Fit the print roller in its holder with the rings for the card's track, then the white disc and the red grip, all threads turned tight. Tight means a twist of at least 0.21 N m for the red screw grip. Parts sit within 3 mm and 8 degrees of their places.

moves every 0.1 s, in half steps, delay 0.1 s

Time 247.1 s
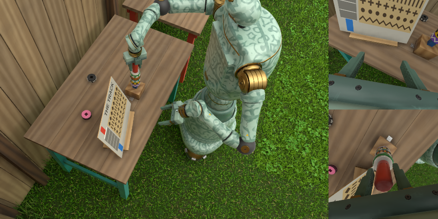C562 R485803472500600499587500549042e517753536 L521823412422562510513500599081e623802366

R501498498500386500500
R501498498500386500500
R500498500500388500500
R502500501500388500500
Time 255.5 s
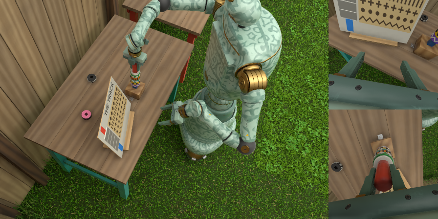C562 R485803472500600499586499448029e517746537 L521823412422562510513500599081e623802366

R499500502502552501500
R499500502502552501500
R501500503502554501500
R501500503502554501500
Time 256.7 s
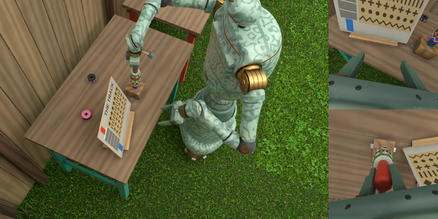C562 R485803471500600498488498401029e517738536 L521823412422562510513500599081e623802366

R499500504504554501500
R499500504504550501500
R501500504504538501500
R500500500500494500500
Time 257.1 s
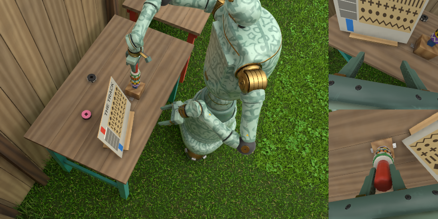C562 R485803471500600498454499411029e517736536 L521823412422562510513500599081e623802366

hold
R500500500
hold
hold
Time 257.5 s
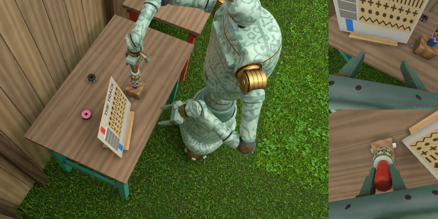C562 R485803471500600498459499409029e517737536 L521823412422562510513500599081e623802366

R501500503500512500500
R501500503500526500500
R502500501500532500500
R500500500500530500500
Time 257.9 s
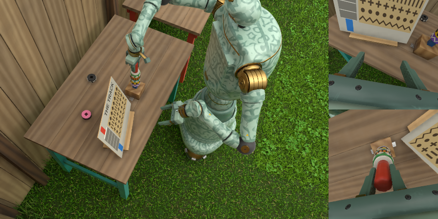C562 R485803471500600498447498415029e517735536 L521823412422562510513500599081e623802366

R500500500500522500500
hold
R499500502500504500500
hold
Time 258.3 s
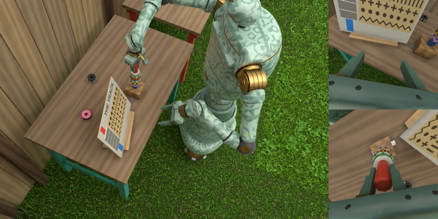C562 R485803471500600498440499420029e517735535 L521823412422562510513500599081e623802366

R499500502500502500540
R501500503500502500540
R502498501500502500530
hold
R501494498
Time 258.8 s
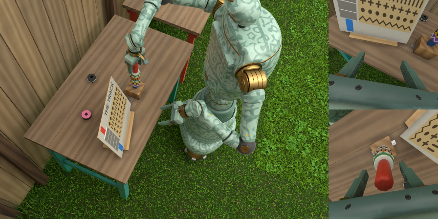C562 R485803472500600498440499420070e517735536 L521823412422562510513500599081e623802366

R503468499
R506438495
R518420491
R533422481
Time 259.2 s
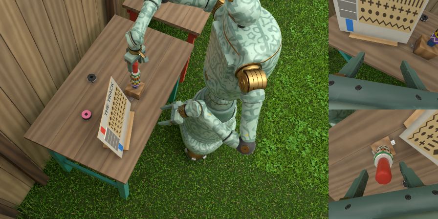C562 R486795471500600498439498420070e518729536 L521823412422562510513500599081e623802366

R552440468
R568464457
R583484449
R591494445
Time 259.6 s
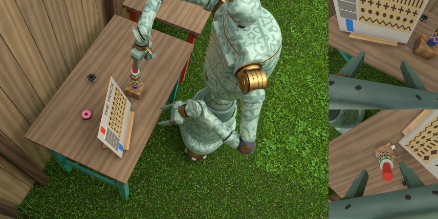C562 R495784465500600498440498420070e520722533 L521823412422562510513500599081e623802366

R578492451
R558486464
R531488482
hold
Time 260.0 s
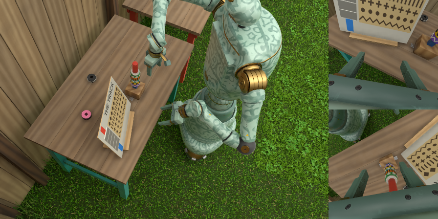C562 R511782455500600498440499420070e522717526 L521823412422562510513500599081e623802366

hold
R500498500
hold
hold
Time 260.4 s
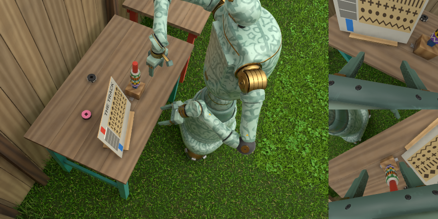C562 R512782454500600498440499420070e523717526 L521823412422562510513500599081e623802366

hold
R500498500
hold
R503498499
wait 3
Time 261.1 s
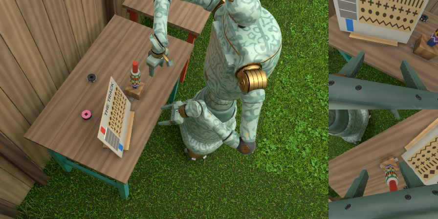C562 R512782454500600498440499420070e523716525 L521823412422562510513500599081e623802366

hold
hold
hold
hold
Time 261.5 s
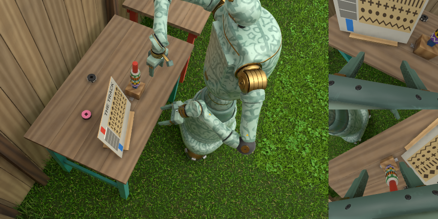C562 R512782454500600498440499420070e523716526 L521823412422562510513500599081e623802366

hold
hold
hold
hold
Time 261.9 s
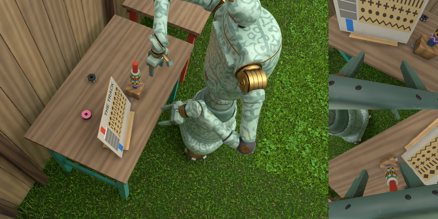C562 R512782454500600498440499420070e523716526 L521823412422562510513500599081e623802366

done
